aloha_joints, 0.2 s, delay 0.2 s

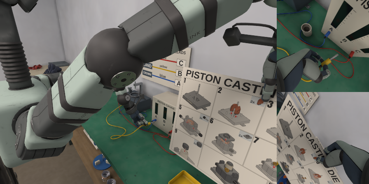R joints 157 38 4 33 65 -76 -107, 462 -541 447, 7 0 -100, 96 25 7, 0, tips 13 32 104, 19 42 106, 4 40 103, -11 39 101. L joints 92 12 83 91 58 17 71, 537 -87 85, 24 -83 -49, -34 -55 76, 2, tips 16 -28 89, 15 -48 91, 6 -38 53, -9 -36 47. Torso joints 743. Base. Camera 75 -608 570, 56 74 -38, 79 -61 0
[1.607, 0.217, 1.452, 1.584, 1.014, 0.300, 1.247, 0.03, 0.016, -0.028, 0.089, 0.015, -0.048, 0.091, 0.006, -0.038, 0.053, -0.009, -0.036, 0.047, 2.739, 0.655, 0.075, 0.573, 1.131, -1.335, -1.875, 0.00, 0.013, 0.032, 0.104, 0.019, 0.042, 0.106, 0.004, 0.040, 0.103, -0.011, 0.039, 0.101, 0.743, 0.000, 0.000, 0.000]

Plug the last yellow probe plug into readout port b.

[1.495, 0.113, 1.480, 1.312, 0.954, 0.237, 1.377, 0.00, 0.018, -0.044, 0.081, 0.019, -0.032, 0.081, 0.006, -0.038, 0.053, -0.009, -0.036, 0.047, 2.743, 0.654, 0.077, 0.575, 1.135, -1.332, -1.878, 0.00, 0.017, 0.071, 0.077, 0.014, 0.021, 0.094, 0.005, 0.026, 0.093, -0.010, 0.036, 0.100, 0.743, 0.000, 0.000, 0.000]
